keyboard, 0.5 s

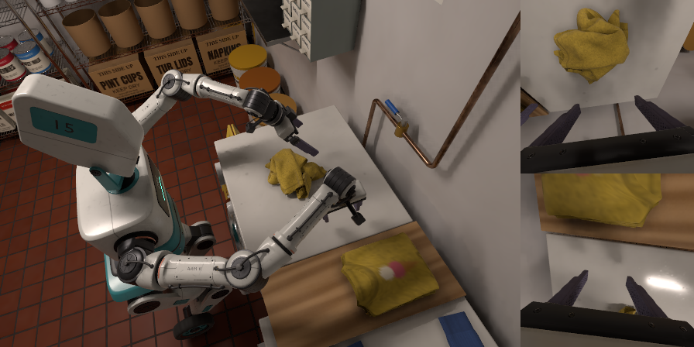R 154 886 452, 14 97 19, -95 18 -25, 90. L 65 798 695, 55 82 17, -30 0 95, 128. Base. Camera 947, -9 82 57, 99 11 0

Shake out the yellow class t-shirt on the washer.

R> a65 r13 w62 i8 j9 x9
